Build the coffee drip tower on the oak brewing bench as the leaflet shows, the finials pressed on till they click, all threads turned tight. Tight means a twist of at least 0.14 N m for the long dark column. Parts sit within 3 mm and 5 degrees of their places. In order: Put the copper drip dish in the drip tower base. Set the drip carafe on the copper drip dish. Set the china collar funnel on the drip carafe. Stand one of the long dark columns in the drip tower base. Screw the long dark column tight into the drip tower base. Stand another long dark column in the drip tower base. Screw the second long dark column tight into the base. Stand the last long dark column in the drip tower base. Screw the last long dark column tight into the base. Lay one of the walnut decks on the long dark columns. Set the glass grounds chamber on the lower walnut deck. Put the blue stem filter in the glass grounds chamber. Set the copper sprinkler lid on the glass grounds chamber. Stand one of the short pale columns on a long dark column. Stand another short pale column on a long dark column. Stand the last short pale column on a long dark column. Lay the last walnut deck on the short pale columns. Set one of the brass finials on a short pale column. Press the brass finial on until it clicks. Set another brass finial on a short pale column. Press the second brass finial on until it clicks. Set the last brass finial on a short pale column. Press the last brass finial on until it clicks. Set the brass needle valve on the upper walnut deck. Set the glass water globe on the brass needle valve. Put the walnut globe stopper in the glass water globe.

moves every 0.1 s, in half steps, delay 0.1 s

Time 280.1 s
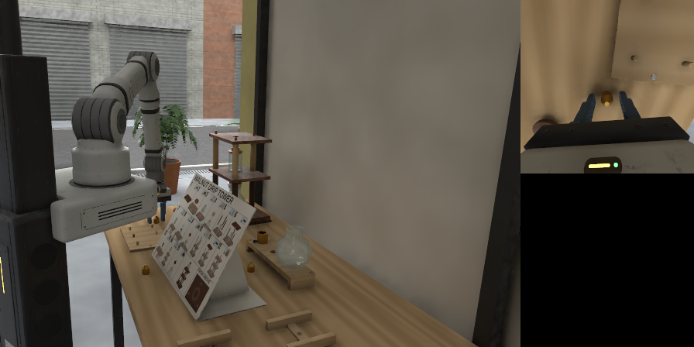C513 R403643649501600501420501440037e402496620

hold
hold
hold
hold
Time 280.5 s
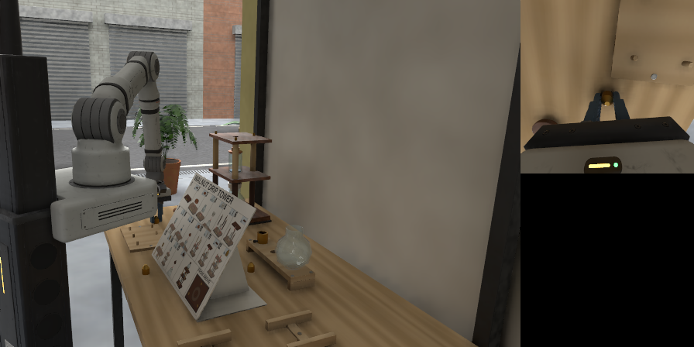C513 R403643649501600501420501440021e402496620

hold
R503480499
R507458500500498500500
R522430502500492500500
R539414505500488500500
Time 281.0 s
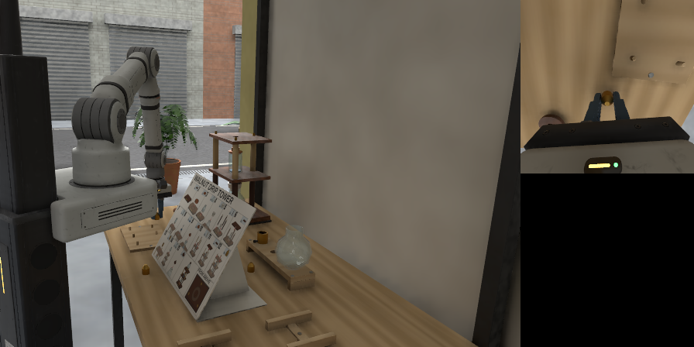C513 R404638649501600501421501439021e402493619

R551400508500486500500
R554396508499484502500
R554396508497482501500
R555396510498480499500
